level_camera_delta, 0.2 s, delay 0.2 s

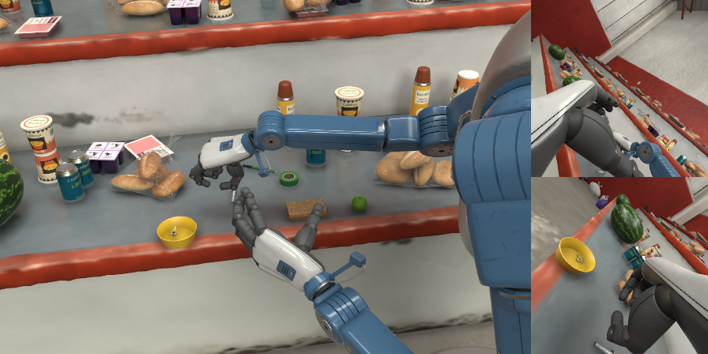R -185 884 1289, -20 94 28, -98 -22 1, 11, tips 24 43 155, 25 90 156, 9 62 105, -14 57 94, -30 55 85. L 7 685 928, 3 -14 99, 96 26 1, 136, tips 21 15 175, 30 -148 177, 6 -149 178, -18 -150 173, -40 -147 146. Camera 963, -2 55 83, 100 4 0

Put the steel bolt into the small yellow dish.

R563525565485502494501t500500500i500500500m500500499r500500499l500500500 L500500500500500500500
